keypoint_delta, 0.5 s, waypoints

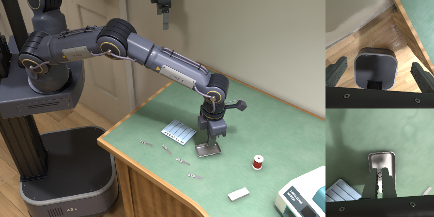R 144 885 791, 1 100 0, 25 0 -97, 7. L -12 717 1294, 0 100 0, 20 0 -98, 110. Camera 926, -1 68 73, 100 2 0

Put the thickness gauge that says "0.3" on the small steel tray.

R507515496502500494498500507 L500501500500499500500499500
